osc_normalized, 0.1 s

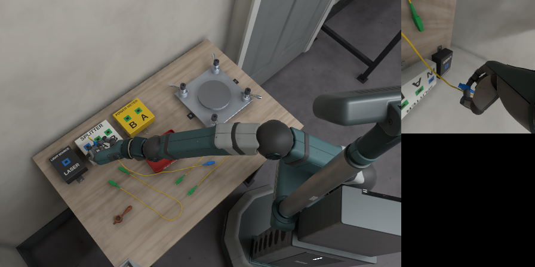R 19 823 158, 52 76 -39, -82 57 0, 2, tips 17 35 106, 19 57 108, 6 46 63. Base. Camera -353 454 1199, 42 3 -91, 20 -98 6

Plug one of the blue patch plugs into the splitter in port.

[0.033, 0.086, -0.057, 0.024, 0.008, -0.011, 1.00, 0.000, 0.000, 0.000, 0.000, 0.000, 0.000, 0.000, 0.000, 0.000, 0.000, 0.000, 0.000]
